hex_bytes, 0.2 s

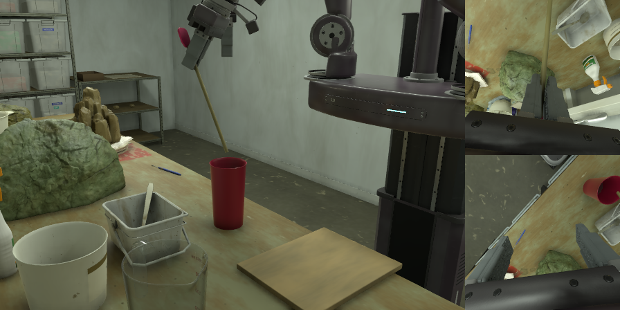R -15 59 1152, 0 100 -1, 2 -1 -100, 94. L -93 73 955, -46 89 5, -29 -10 -95, 10. Camera 455, 0 29 96, 100 0 0

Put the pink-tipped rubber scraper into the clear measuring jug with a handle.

800800800800800800000856A0280C7B47FA7D5ED4
